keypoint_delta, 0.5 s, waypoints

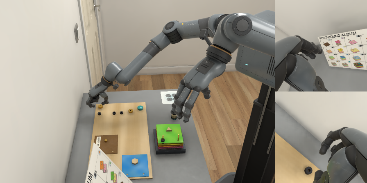R -234 942 1216, 2 100 -1, -99 1 -16, 20, tips 17 21 108, 26 71 109, 6 44 75, -13 40 67. L 139 491 636, 0 100 0, 79 0 61, 96, tips 17 13 122, 29 -106 123, 6 -107 125, -18 -107 121. Base. Camera 1858, -2 58 82, 100 3 0

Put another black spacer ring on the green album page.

R497537502502500502493499501t500500500i500500500m500500500r500500500 L500500500 B500500500
